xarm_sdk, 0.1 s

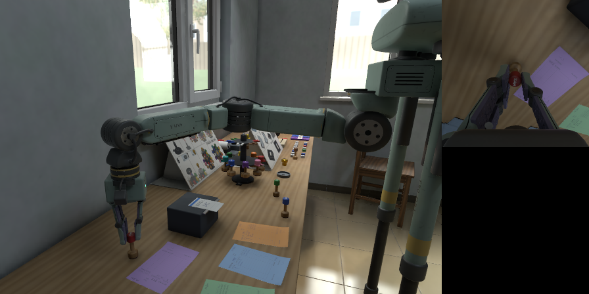R 760 341 67, 0 0 -100, -88 -47 0, 19. Base. Camera 364 825 436, 31 -92 -25, -95 -32 0
arm.set_servo_cartesian([759.8, 341.0, 66.9, 180.0, 0.1, -61.8])
arm.set_gripper_position(133)
base.move(0.0, 0.0, 0.0)

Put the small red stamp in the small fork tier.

arm.set_servo_cartesian([759.8, 341.0, 67.9, 180.0, 0.2, -61.8])
arm.set_gripper_position(0)
base.move(0.0, -0.1, 0.0)
